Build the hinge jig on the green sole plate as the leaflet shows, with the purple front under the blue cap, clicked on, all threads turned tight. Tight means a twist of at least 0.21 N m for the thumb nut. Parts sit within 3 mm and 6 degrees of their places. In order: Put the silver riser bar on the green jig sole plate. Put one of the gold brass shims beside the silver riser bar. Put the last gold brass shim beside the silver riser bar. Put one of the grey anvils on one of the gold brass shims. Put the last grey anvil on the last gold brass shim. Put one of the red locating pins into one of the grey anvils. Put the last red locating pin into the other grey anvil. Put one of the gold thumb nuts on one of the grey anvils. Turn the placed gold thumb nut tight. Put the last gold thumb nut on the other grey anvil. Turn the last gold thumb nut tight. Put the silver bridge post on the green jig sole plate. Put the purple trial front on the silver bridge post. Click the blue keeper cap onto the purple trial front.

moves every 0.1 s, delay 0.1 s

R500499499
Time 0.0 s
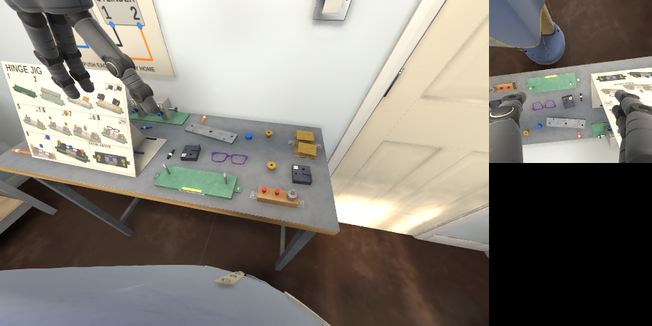C549 R439534323499600500407499538152t500408677i515590678m485590678e547437291

B495502502
B484506506
R497499497 B470511510
B458515514
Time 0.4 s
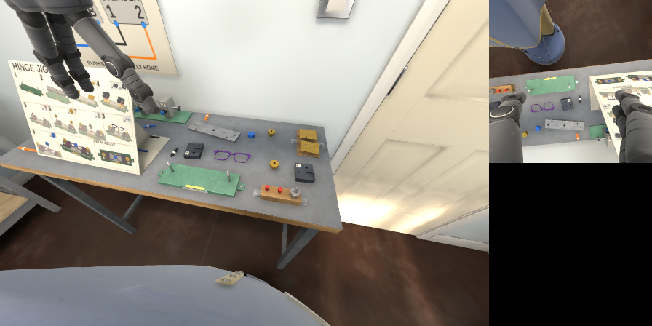C549 R438534322499600499407499538152t500408677i515590678m485590678e548437291

B452517516
B453517516
B459515514
B471511510
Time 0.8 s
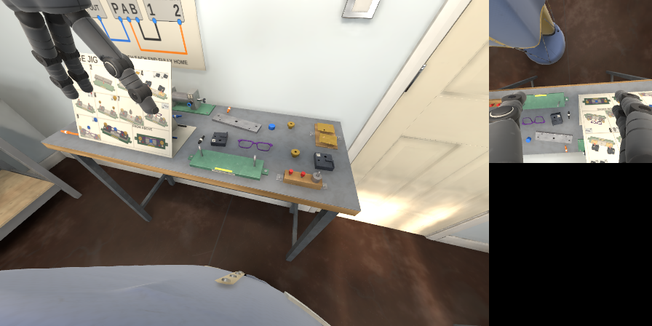C549 R439534323500600500407500538152t500408677i515590678m485590678e550437293

B486505505
hold
hold
hold
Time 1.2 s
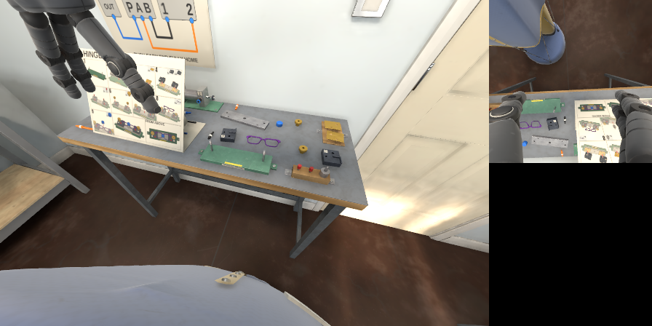C549 R439534323499600500407500538152t500408677i515590678m485590678e547437291

hold
R498499497
hold
hold
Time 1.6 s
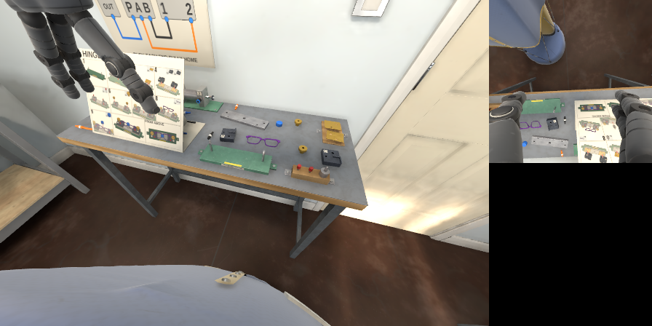C549 R439534323499600500407499538152t500408677i515590678m485590678e547437291

hold
hold
hold
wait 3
R503502504500498500500t500503500i500497500m500497500
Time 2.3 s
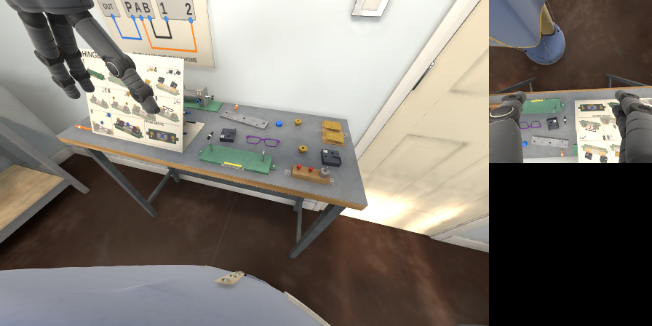C549 R439534323499600500407499538152t500408677i515590678m485590678e547437291

R507504510500495500500t500512500i500489500m500489500
R511507515500492500500i500488500m500488500
R514509518500490500500t500510499i500489499m500489499
R517511522500488500500t500508499i500490499m500490499
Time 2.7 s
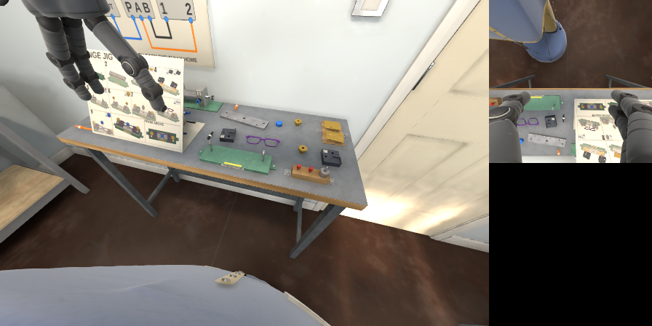C549 R442536327499600500405500531140t500418677i515581679m485581679e549438292

R520512526500487500500t500507500i500489500m500489500e510501502
R520513527501486500500t500506500i500488500m500488500
R521514527501486500500t500506500i500488500m500488500
R521514528501485500500t500507500i500488500m500488500
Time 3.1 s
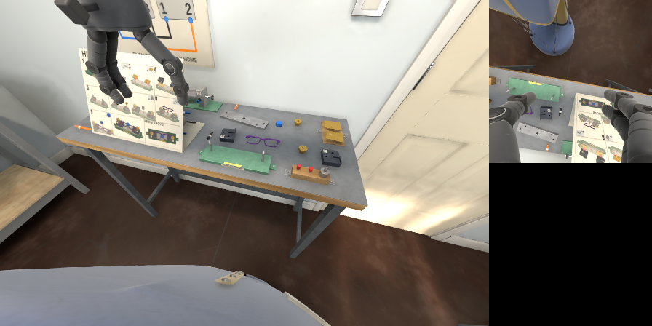C549 R450542338499600499401499512118t500427677i515568678m485568678e553439293

R521514529501485499500t500508500i500488500m500488500
R520514528501486499500t500508500i500488500m500488500
R520514527500486500500t500509500i500488498m500488498e505502503
R521513528500485500500t500509500i500488493m500488493
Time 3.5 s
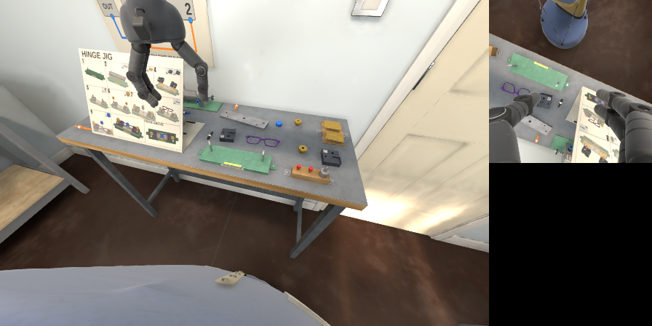C549 R459549351500600500401500490096t500435677i515554678m485554678e556441296

R521513528501485500500t500510500i500489489m500489489
R521514528501486500500t500510500i500494493m500494493
R521514528501486500500t500510498i500497495m500497495
R520514528501486500500t500512491
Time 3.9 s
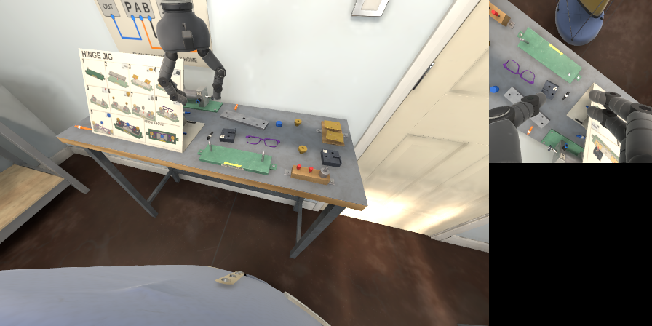C549 R469555363500600499405500468070t500447677i515539669m485539669e558442297

R521514528501486499500t500508495i500498499m500498499e498504505
R520513528501485499500t500510501i500493498m500493498e497504504
R520513528501485500500t500501498i500501500m500501500e498505506
R521514528501486500500t500504496i500499499m500499499
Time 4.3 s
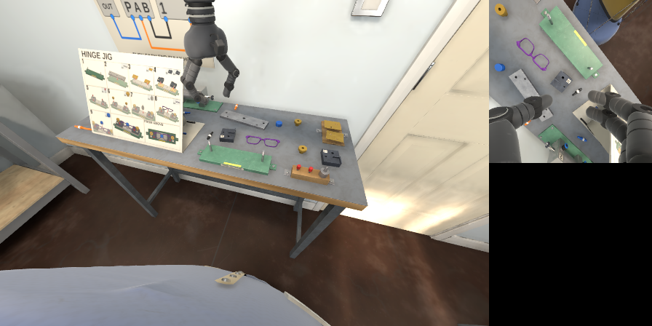C549 R478562376500600499415500448056t500458672i515537667m485537667e558444300

R521513528501486500500t500509493i500496498m500496498
R521514528501485500500t500499496i500502500m500502500
R520514528501485500500t500497498i500503501m500503501
R520514528501486500500t500494499
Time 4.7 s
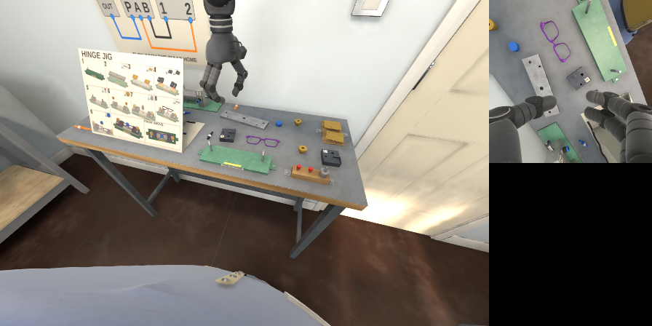C549 R487568388500600500428500430046t500466667i515534665m485534665e558447303

R520513528501486500500e494509509
R519515525501487500500
R516517522501488500500e501515515
R512520517501491500500e508520520
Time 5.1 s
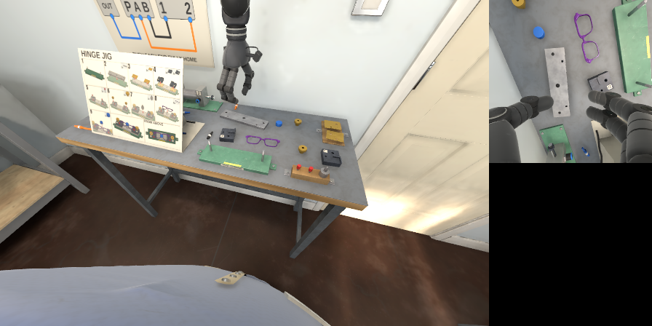C549 R496575400500600500445500417056t500460666i515538667m485538667e556450307

R509522512501494499500e512522522
R505521505501497499500e512521520
R502519502
R499515500
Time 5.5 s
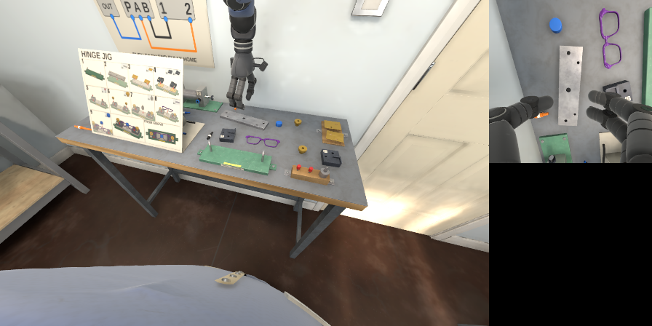C549 R501585406500600500454500411056t500460666i515538667m485538667e561459315

R499511499
R499506499
R499501499500499500500
R499499499
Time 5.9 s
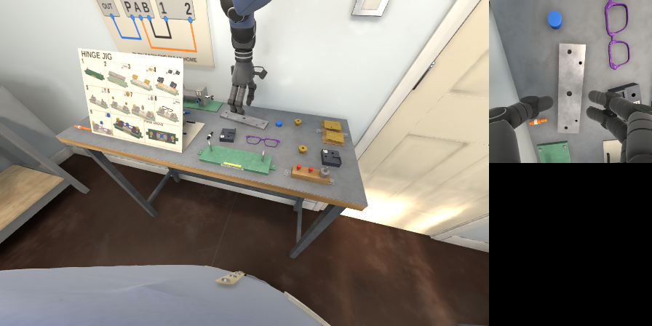C549 R501590406501600500453501411056t500460666i515538667m485538667e562462317

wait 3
R499498499
R498498498
hold
hold
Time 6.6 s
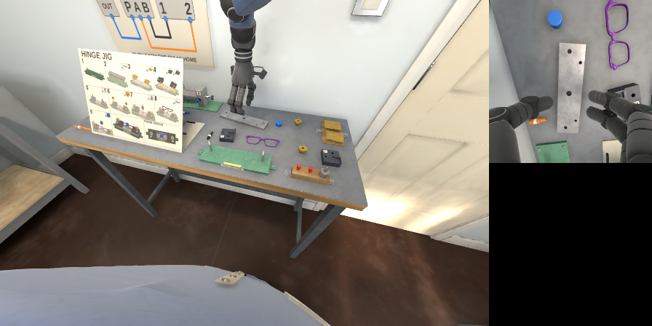C549 R501590406500600500454500411056t500460666i515538667m485538667e561462317

hold
R499506501
R499514502
R499519502500500501500
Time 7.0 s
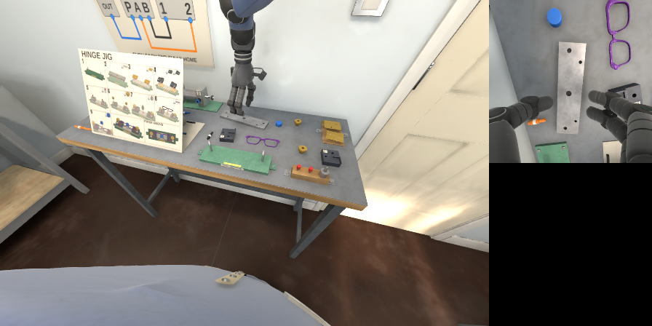C549 R500592407500600500454500411056t500460666i515538667m485538667e561462318

R499519502501500501500
R499518500e506516512
R498517499e509520514
R499513499e508517512
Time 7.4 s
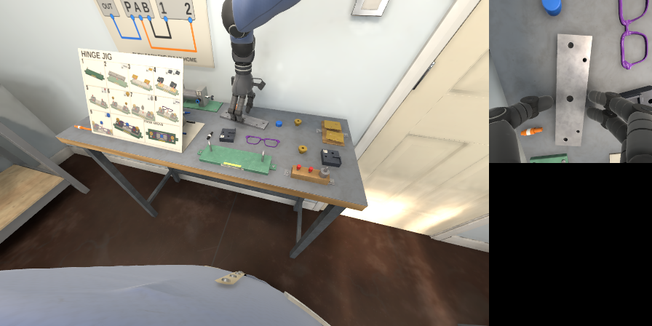C549 R500601407500600501454500411056t500460666i515538667m485538667e563468322

R500510500
R499508499
R499508499
R499508499
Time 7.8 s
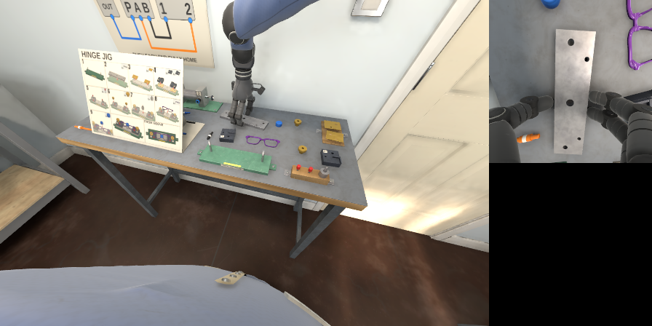C549 R500604408499600501454501411056t500459665i515539666m485539667e565472325

hold
hold
Rt500505495i500495494
Rt500506494
Ri500499500
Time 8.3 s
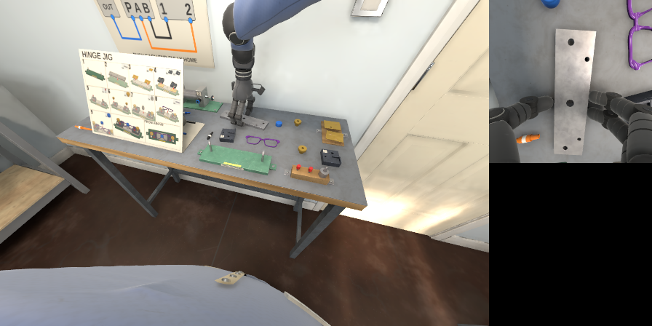C549 R500605408499600501454500411054t500461663i515538664m485539665e565473326

Rt500504500i500497501m500496500
Rt500510500i500490499m500489498
Rt500518497i500482495m500482496
Rt500521494i500481494m500481495
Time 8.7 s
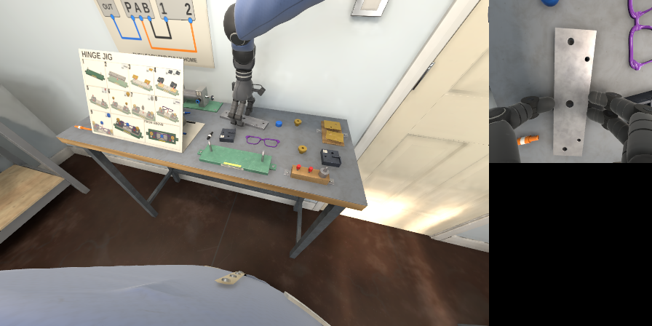C549 R500605408499600500454499411051t500464662i515537663m485537664e566473326

Rt500520492i500481493m500481494
hold
R499502499
R500500499
R500498499
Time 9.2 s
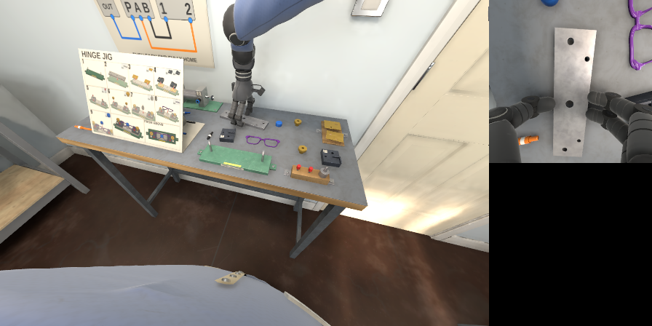C549 R500605408499600501454500411049t500464661i515536663m485536663e566473326

R500496499
R500493499
R499489499
R499487499
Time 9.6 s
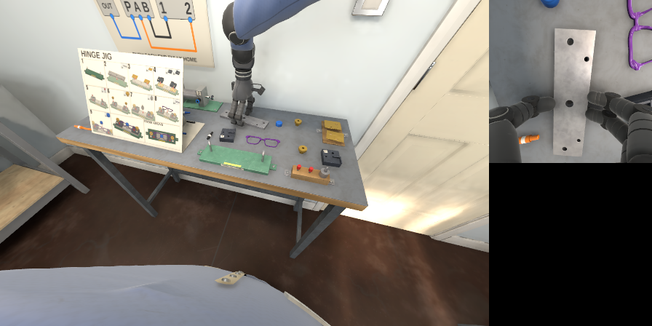C549 R500604407500600501454501411047t500465661i515535663m485535663e566472325

R499487500
R500482500t500521489i500486494m500487495
R500478499t500522486i500486492m500487492
R499474498t500522484
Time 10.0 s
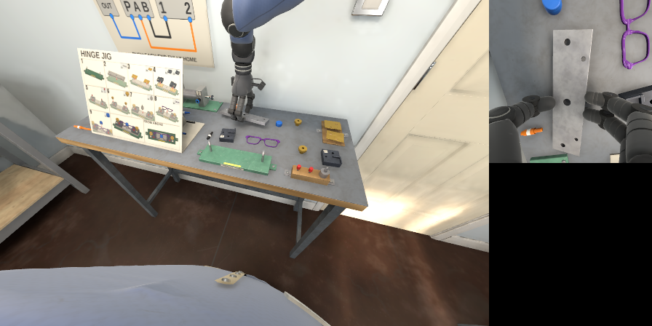C549 R500599407500600501454501411045t500464664i515531662m485531663e566470323

R499479499
hold
hold
hold
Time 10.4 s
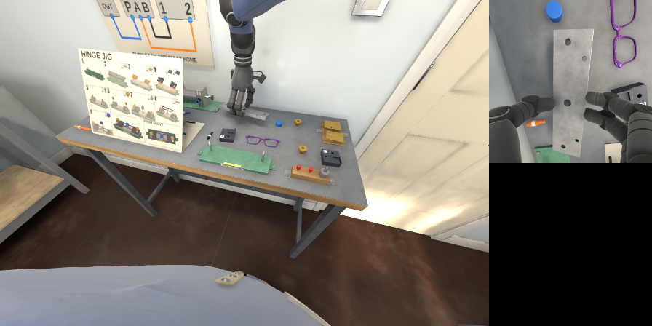C549 R500594407499600501454501411046t500464662i515532660m485532661e565467321

hold
R500485498
R499475496e496490492
R498469486501499499500i500486495m500487495e499483486
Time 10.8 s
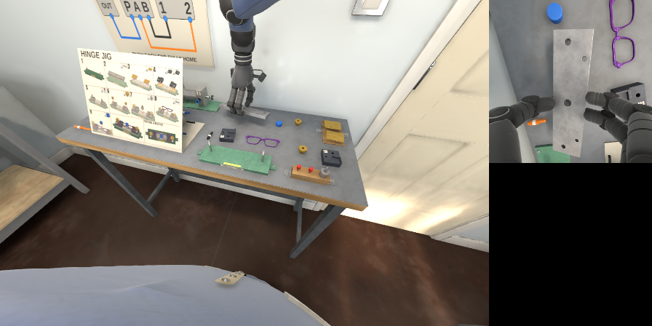C549 R500591407500600501454500411046t500464662i515532660m485532661e565466320

R496470474502498499500e505479482
R495479461503496499500e512478480
R495490451503495499500e515481481
R494496447503495499500e516484482
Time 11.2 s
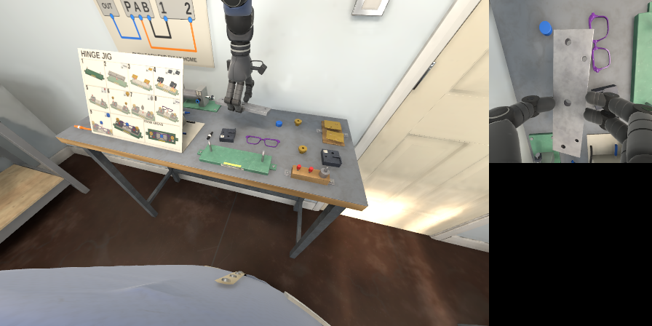C549 R498582394501600504458504409046t500464662i515532660m485533661e568457313

R494496447503496499500e514485482
R493496446502496499500e512486483
R493496446502495499500e510486483
R493496447502495499500e508487483
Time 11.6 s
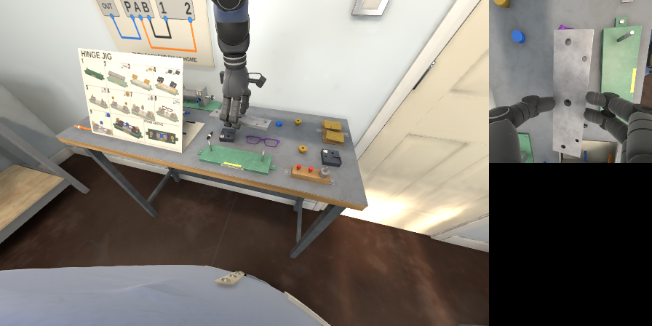C549 R496582372502599510464510407046t500464662i515533660m485533661e575450304

R493496448503495499500e506488484
R494496453502496499500e505489486
R495498460502497499500e502492489
R496504474501498500500e500498496
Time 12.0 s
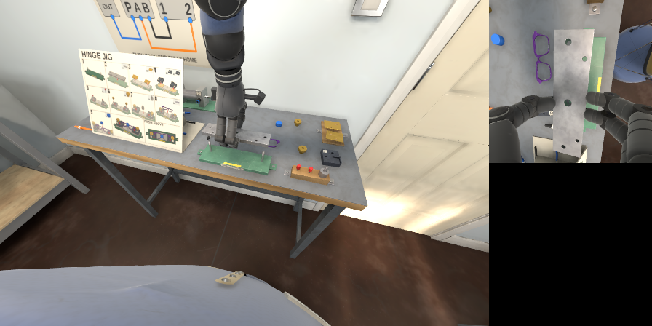C549 R493583351503599515471515406046t500464662i515533661m485533661e577444297

R497509487e499504504
R498506496499499500500e499505506
Re500503503
hold
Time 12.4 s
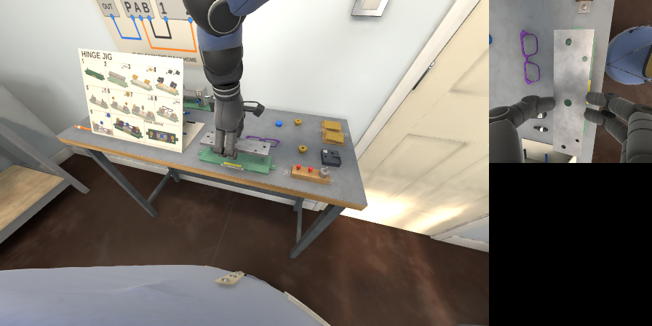C549 R492587346503599516473516405046t500464662i515533661m485533661e577444297

R499495498t500522485m500487496
hold
hold
R499497500501500500500
